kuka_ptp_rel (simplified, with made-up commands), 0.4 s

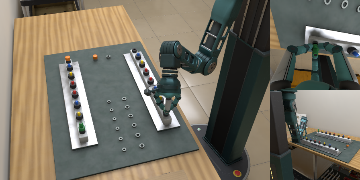R joints -12 11 122 29 -102 147, 423 128 951, 0 0 -100, -51 -86 0, 17, tips 0 -16 151, 15 9 151, -14 8 152. Torso joints 720. Base. Camera 922 845 1804, -34 -67 -66, -90 44 0

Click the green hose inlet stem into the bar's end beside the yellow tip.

PTP_REL {A1 0.04, A2 -1.03, A3 -1.88, A4 -0.25, A5 2.48, A6 -1.40}
GRIP(1.5)
